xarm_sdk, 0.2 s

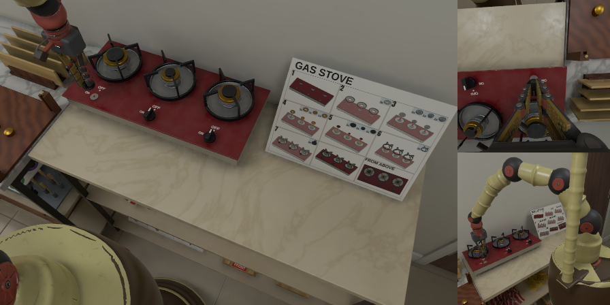R 598 353 1013, 0 0 -100, 2 100 0, 11. Base. Camera 111 -328 1790, 46 20 -87, 38 -92 -1
arm.set_servo_cartesian([598.1, 352.6, 1012.6, -179.7, -0.2, 178.8])
arm.set_gripper_position(69)
base.move(0.0, 0.0, 0.0)

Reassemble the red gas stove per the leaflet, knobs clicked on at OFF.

arm.set_servo_cartesian([599.5, 355.6, 1008.6, -180.1, -0.3, 178.9])
arm.set_gripper_position(0)
